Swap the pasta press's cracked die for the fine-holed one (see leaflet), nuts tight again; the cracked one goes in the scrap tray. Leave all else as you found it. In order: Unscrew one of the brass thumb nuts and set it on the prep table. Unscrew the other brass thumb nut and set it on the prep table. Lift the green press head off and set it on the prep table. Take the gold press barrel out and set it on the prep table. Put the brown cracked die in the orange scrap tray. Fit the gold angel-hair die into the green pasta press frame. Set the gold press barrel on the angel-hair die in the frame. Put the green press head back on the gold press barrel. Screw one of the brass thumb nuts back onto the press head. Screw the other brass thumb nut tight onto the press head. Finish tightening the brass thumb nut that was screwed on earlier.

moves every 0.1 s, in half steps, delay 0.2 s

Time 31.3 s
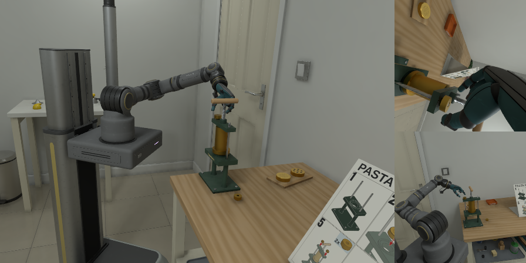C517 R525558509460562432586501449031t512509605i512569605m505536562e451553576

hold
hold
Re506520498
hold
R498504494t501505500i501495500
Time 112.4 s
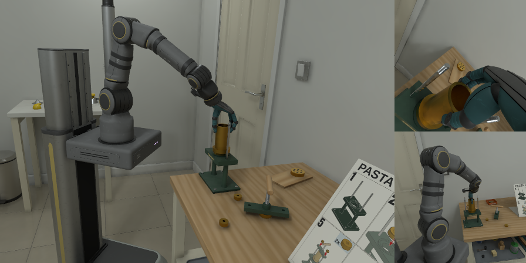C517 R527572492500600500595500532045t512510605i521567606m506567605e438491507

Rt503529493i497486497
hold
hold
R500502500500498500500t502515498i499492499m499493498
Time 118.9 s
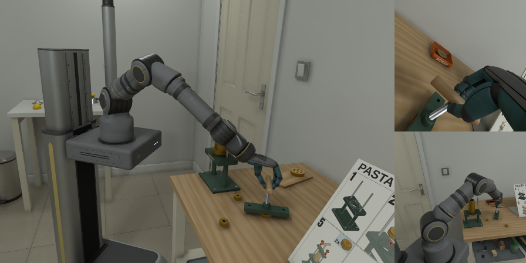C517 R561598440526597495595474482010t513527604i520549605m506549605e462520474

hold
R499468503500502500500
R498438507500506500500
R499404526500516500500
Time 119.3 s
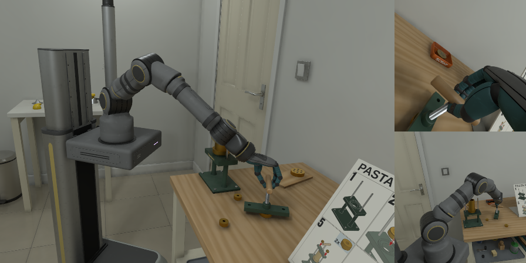C517 R560598440526597495595474482010t513527604i520549605m506549605e462520474

R499382545500526500500
R498372562500536500500
R497366571500544500500
R497364575500550500500e507448676
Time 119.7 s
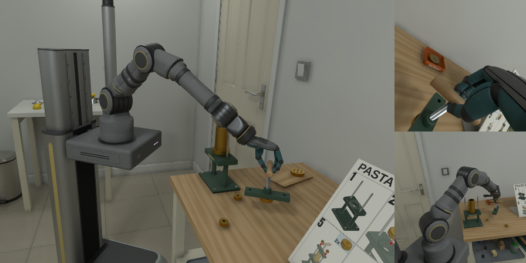C517 R560584444525597493593474474010t513527604i520549605m506549605e462512483

R497360575499552498500e498468670
R490360575499554498500
R481364579499554498500
R467370581497554499500
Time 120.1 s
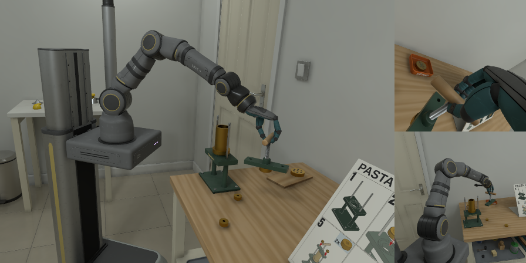C517 R560564456522597488584475451010t513527604i520548605m506549605e463502509

R451376585497552499500
R435388586497550499500
R422398587497548499500
R411412584498546501500
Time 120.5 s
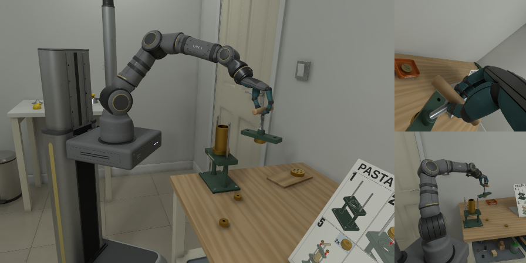C517 R554545469518597482566475429009t513527604i520548605m506549605e460502531

R403426585498544501500
R395450581499544503500e439524585
R394478578499540503500
R414512558499532503500
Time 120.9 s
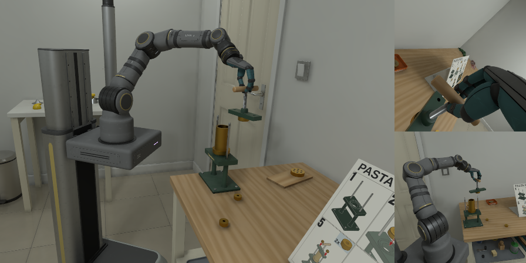C517 R540532483514597478547474416009t513527604i520548605m506549605e450502545

R443534537
R469534515
hold
R496508499500502500500
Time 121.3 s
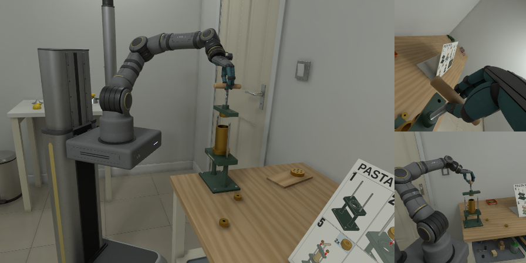C517 R527534492509597476533474409009t513527604i520548605m506549605e442507557

R499500498500502500500
hold
hold
R501500497503500501500
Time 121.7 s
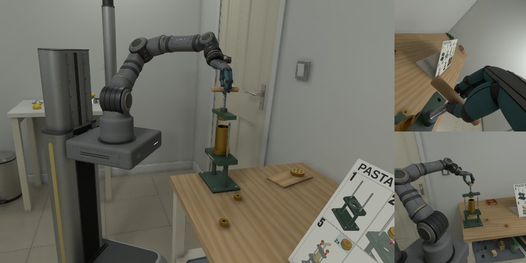C517 R526536492509597476532474409009t513527604i520548605m506549605e441508559

R501504496504500501500
R502506493506498500500
R502508493506498500500
R500506494
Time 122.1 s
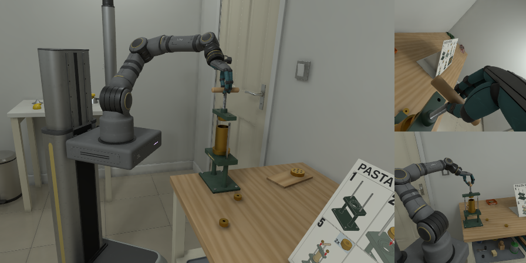C517 R527536492508597477532475408009t513527604i520548605m506549605e441508558

R501506496
R499506498
R499506498
hold
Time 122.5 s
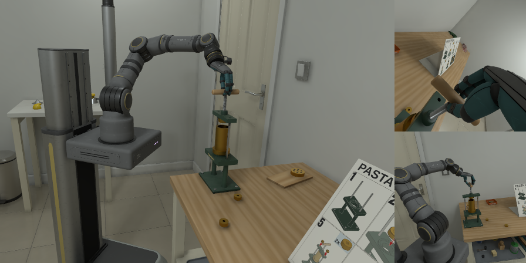C517 R527538491509597479532477408009t513527604i520548605m506549605e441507557

hold
hold
Rt501517495i498491496
hold
hold
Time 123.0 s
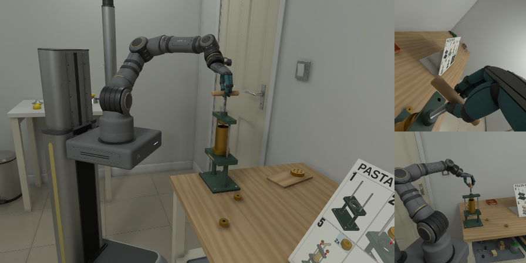C517 R527539491509597479532477408009t513527604i520548605m506549605e441508558

hold
hold
R501500496
hold
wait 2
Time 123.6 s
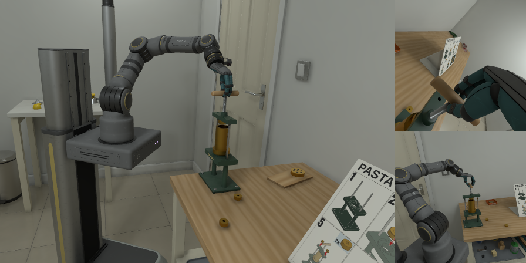C517 R527539491509597479532477408009t513526605i520548605m505548605e441508558

hold
R499508498
R499518498
R499526498
R499528498
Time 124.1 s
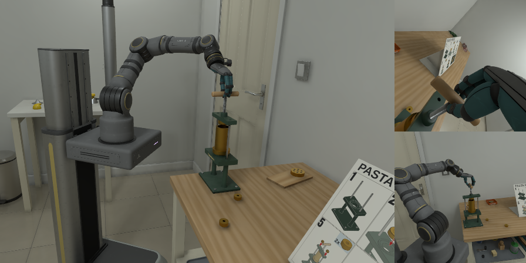C517 R527540491509597479532477408009t513526605i520548605m505548605e441508558

R499526498
R499522498
hold
hold
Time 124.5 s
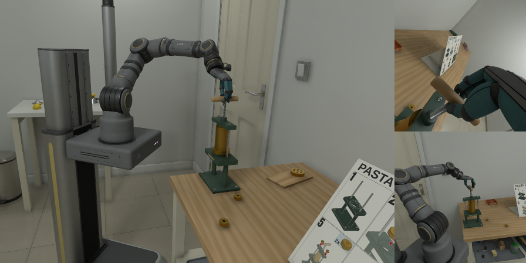C517 R527545491509597479532477408009t513526605i520548605m505548605e441509559

hold
R499496498
hold
hold
R501498497
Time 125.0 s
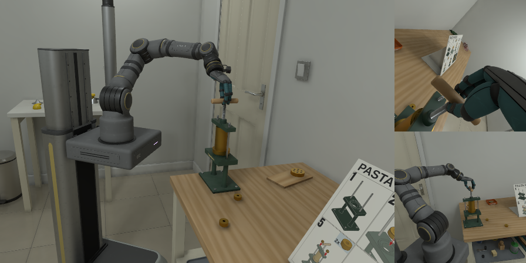C517 R527546491509597479532477408009t513527604i520548605m506548605e441509559

R501500497t501515495i499492497m499493496
R501502497t500506498i499497499m500497499
R501504497500498500500t500499500i500501500m500501500
R499506498t500499500
R499504498500500500500t500498500i500501500m500502500
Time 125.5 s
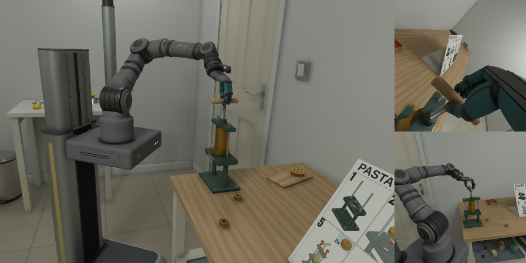C517 R527546491509597479532477408010t513526604i520549605m505549605e442509559

Rt500498500i500502500m500502500
R501498497t500496500i500505500m500505500
R501480497t500491500i500511500m500511500
R501454497t500486500i500515500m500515500
